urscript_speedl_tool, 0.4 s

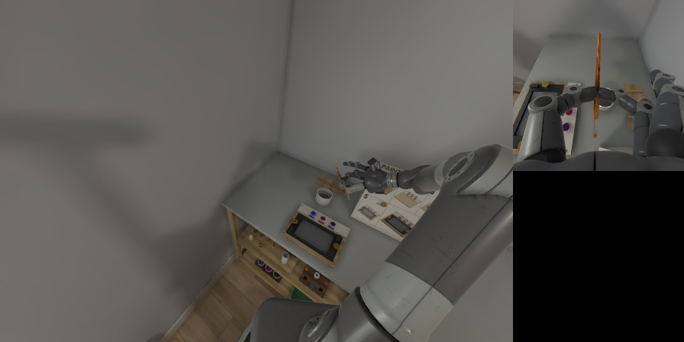R 388 593 579, -67 54 52, 61 -1 79, 0, tips 0 -15 158, 30 95 176, 0 9 160, -30 96 176. Base. Camera 807, 0 68 73, 100 0 0

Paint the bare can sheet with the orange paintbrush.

speedl(in_tool([0.074, 0.063, 0.151, 0.05, 0.56, 0.00]), a=5)
rq_move(255)
set_thumb([0.000, 0.000, 0.000])
set_index([0.000, 0.000, 0.000])
set_middle([0.000, 0.000, 0.000])
set_ring([0.000, 0.000, 0.000])
set_base([0.000, 0.000, 0.000])
